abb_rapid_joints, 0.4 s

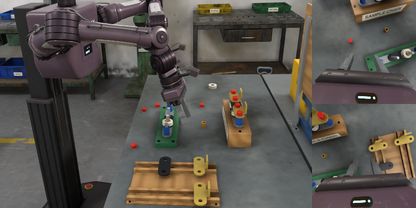R joints 119 46 -124 102 -62 1 -37, 572 -236 156, 34 0 -94, 2 -100 0, 39. L joints 101 49 -105 125 -68 -21 -28, 474 136 126, 44 -10 -89, -21 -98 1, 62. Torso joints 714. Base. Camera 769 -1267 684, -25 87 -41, 96 26 -4
T_ROB_R: MoveAbsJ [119.0,45.7,-123.6,101.6,-61.9,0.9,-36.7], vmax, fine, tool0;
T_ROB_R: g_MoveTo 38.8;
T_ROB_L: MoveAbsJ [101.4,48.9,-104.6,125.1,-68.1,-21.1,-28.5], vmax, fine, tool0;
T_ROB_L: g_MoveTo 61.7;
Set_torso [714.1];
Set_base [0.0,0.0,0.0];

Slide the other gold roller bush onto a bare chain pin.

T_ROB_R: MoveAbsJ [113.0,33.1,-120.0,97.1,-58.2,0.8,-36.6], vmax, fine, tool0;
T_ROB_L: MoveAbsJ [100.7,59.5,-105.5,117.0,-67.9,-18.3,-34.8], vmax, fine, tool0;
